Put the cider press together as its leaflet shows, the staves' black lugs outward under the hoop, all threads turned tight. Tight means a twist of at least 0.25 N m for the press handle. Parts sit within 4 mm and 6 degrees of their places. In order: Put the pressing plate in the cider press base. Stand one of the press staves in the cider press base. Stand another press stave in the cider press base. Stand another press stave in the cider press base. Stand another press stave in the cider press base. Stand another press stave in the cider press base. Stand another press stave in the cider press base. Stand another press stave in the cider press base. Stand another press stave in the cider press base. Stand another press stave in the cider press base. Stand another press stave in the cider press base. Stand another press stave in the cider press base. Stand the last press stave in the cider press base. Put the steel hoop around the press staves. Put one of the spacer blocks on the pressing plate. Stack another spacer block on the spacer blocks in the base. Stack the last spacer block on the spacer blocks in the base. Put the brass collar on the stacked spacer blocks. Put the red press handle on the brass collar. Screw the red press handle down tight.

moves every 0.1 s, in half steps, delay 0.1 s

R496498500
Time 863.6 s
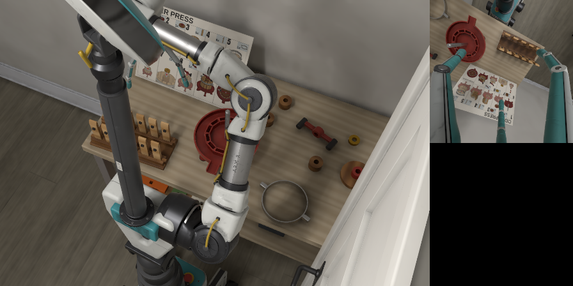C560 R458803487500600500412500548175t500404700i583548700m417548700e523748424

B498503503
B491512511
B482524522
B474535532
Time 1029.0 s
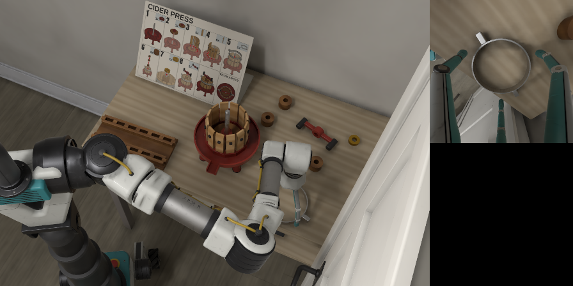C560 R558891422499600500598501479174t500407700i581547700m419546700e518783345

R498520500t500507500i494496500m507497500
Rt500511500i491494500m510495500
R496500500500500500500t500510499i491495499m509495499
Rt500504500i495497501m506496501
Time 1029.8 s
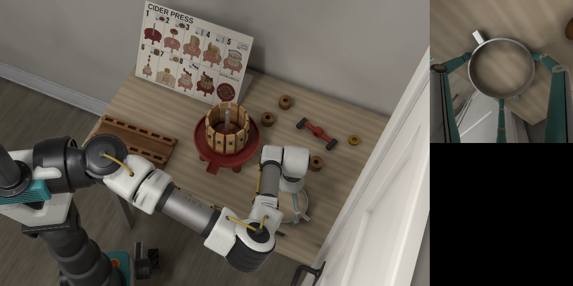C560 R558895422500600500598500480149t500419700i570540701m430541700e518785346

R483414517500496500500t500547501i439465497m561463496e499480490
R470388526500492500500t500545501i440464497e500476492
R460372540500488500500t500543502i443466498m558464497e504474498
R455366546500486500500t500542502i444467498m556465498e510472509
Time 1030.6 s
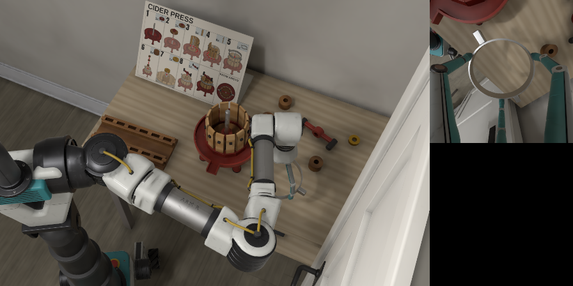C560 R549862432501600500599499490148t500420700i569541701m431541700e518777344

R442376561500486502500e525486546
R432388570498486502500e532486564
R423406584498486500500e536488576
R414424593500486500500e537486590
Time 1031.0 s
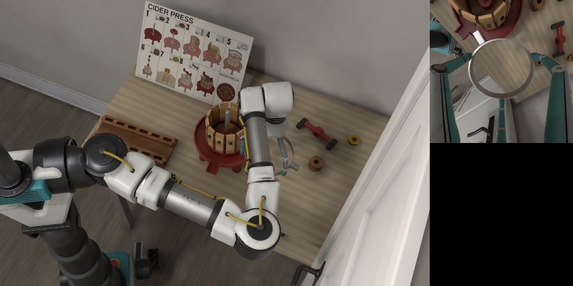C560 R540841442500600500600500498148t500420700i569541701m431541700e522775351

R406444601500486500500e536484600
R402462603500486502500i447469499m554467498e534480610
R402478603500486502500e528484612
R408488597500488500500
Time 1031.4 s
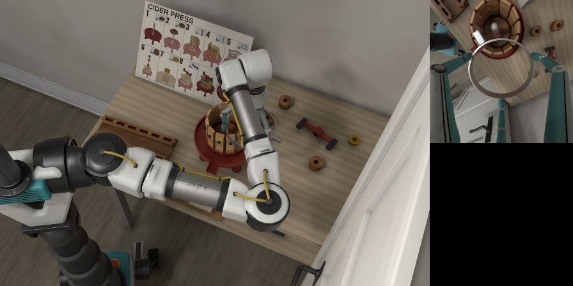C560 R525831458500600500600500507148t500420700i569541701m431541700e528772367

R425496580500490500500
R443504559500492500500
R466504532
hold
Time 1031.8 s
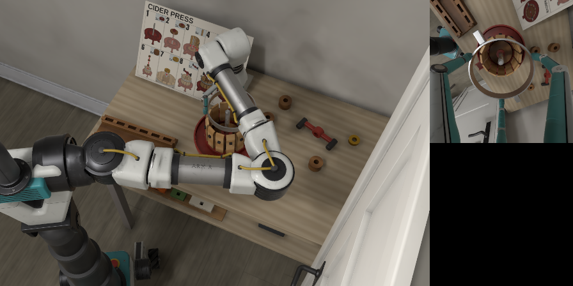C560 R512831473501600499599500513148t500420700i569541701m431541700e531769384

hold
hold
R496496496502498500500
R496496498
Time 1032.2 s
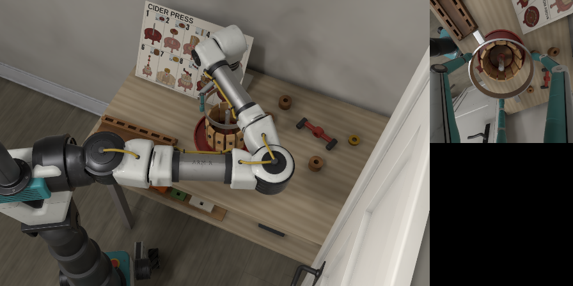C560 R510831475500600499599500514148t500420700i569541701m431541700e531768386

hold
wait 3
R498494496
R498494494
hold
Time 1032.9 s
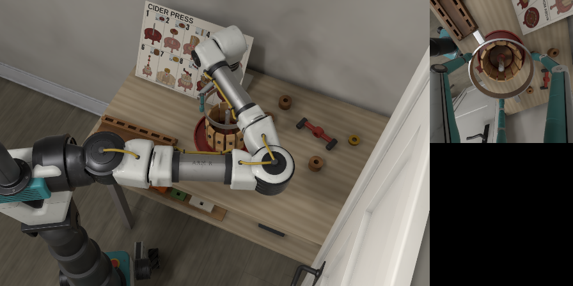C560 R510831475500600500599500515148t500420700i569541701m431541700e531768386

R496494496
hold
hold
R496516498
R496538496500498498500
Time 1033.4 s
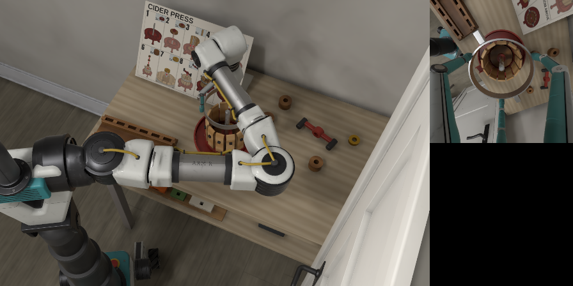C560 R510831474500600500599500515148t500420700i569541701m431541700e531768385

R496562496
R496570496
R498560498
R498546498
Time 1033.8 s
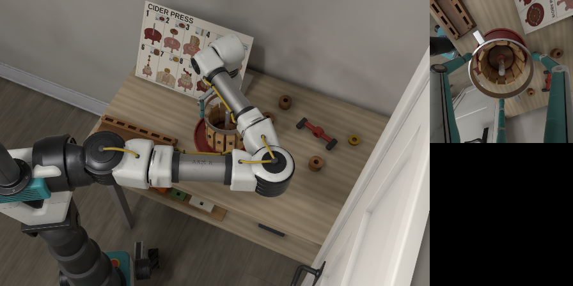C560 R510838474501600500599499515148t500420700i569541701m431541700e531768385

R498540498
R496538498
R496538496e500504498
R498532496e500504496
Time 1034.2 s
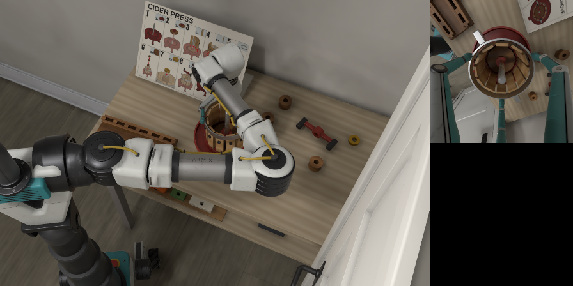C560 R510849474501600500599499516148t500420700i569541701m431541700e531767385

R498520498e500504496
Ri447470500m553468499e500502498
hold
hold
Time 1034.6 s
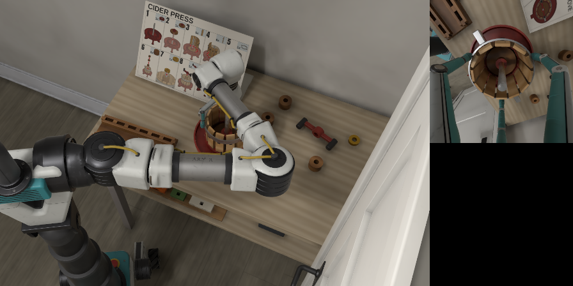C560 R510853474501600500599499516148t500420700i569541701m430541700e531768385

Rt500530503i460477502m541475502
R496498498500500500500t500510502i487492503m514492503
Rt500499500i501500500m499500500
Rt500499500i501500500m499500500
Rt500498500i501500500m499500500
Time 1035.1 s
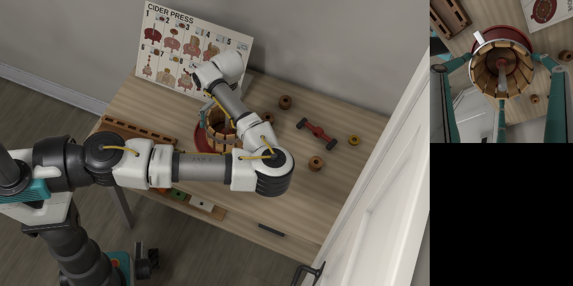C560 R510853474501600500599499516152t500419700i571543701m428543700e531768385

R498498498t500498500i501501500m499500500
Rt500497500i503501500m497501500
hold
Rt500497500i501500500
Rt500497500
R498494498i501500500m499500500
R498474498t500499500
R498448498t500502500i500499499m501499500
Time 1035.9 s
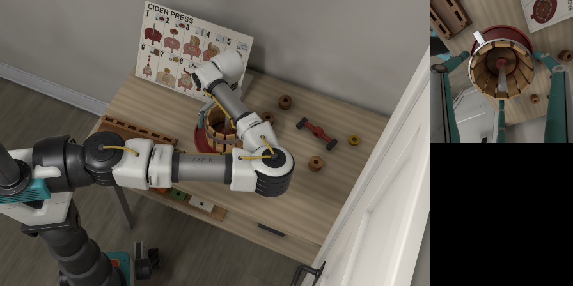C560 R510853474501600500599499516162t500412700i575544700m424545700e531768385

R496426498500502500500t500508500i494496499m506496500
R498416498500504500500t500511500i491495500m509494500
R504414504500508500500t500511500i490494500m509495500
R513418511500508500500t500511500i490494500m509495500e499504510
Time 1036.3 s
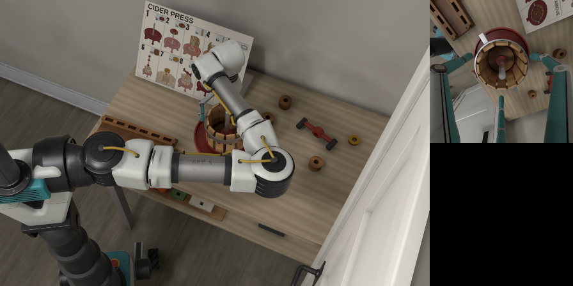C560 R510842474501600500599499514143t500422700i568539700m432539700e531768384

R531436524500510500500t500511500i491494500m509495500e501504522
R546458537500510500500t500511500i490494500m509495500
R560480544498508500500t500511500i490494500m509495500
R565490550500508500500t500511500i490495500m509495500
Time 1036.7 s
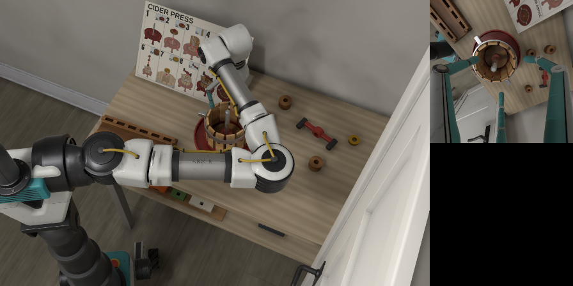C560 R516832479500600500600500509114t500437700i555531700m444533700e531768387

R567498550500508500500t500511500i490494500m509494500
R565506550500508500500t500511500i490494500m509494500
R561520546500508498500t500512500i490494500m510494500
R558534543500508498500t500512500i490494500m510494500
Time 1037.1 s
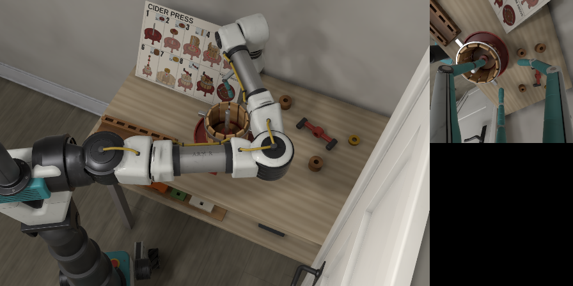C560 R527832487499600500600501504085t500453700i542524700m455525700e531766394

R550550537502508498500t500505500i495498500m510494500
R542560530502510498500t500504500i496498500m505498500
R533568524502510498500m501500499
R527574518502508498500t500508498i491494498m508496498
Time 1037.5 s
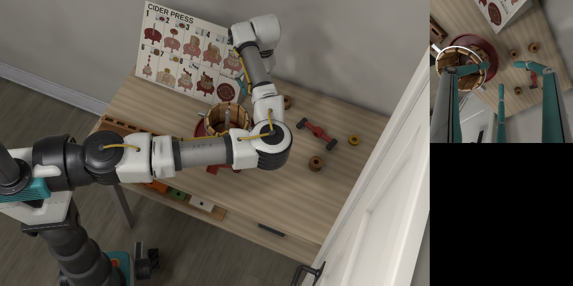C560 R536841494500600500600500499065t500462700i534520700m466520700e531765401

R523576517502508498500t500500499i499499500m502499500
R523578515502508500500t500498500
R521578515502508500500
R521578515502508500500m499500500
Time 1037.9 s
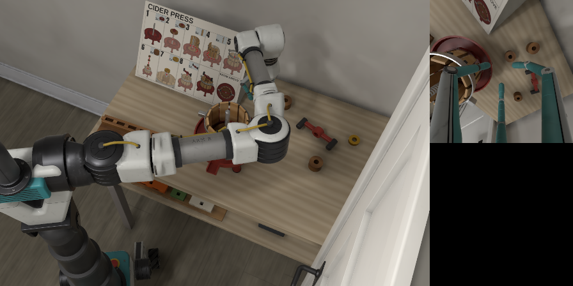C560 R540855498500600500600500494061t500463699i532518700m468519700e530765406

R521578515502508498500
R521578515500508498500
R519574513500506498500
R517568511502506500500
